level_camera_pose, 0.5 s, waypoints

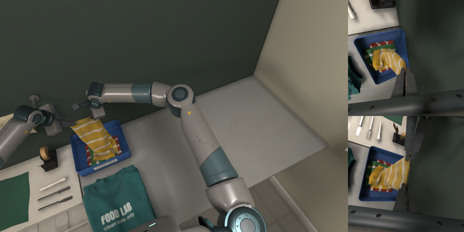R -437 814 636, -44 87 23, -38 -42 83, 4. L -527 815 594, 12 86 49, -38 -42 82, 4. Base. Camera 1119, -3 79 61, 100 4 0
R391703409456587523462458583004 L368704399512586549462458582004 B500500500

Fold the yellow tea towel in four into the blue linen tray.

R387713418454584527463454581000 L364714407510585552463454581000
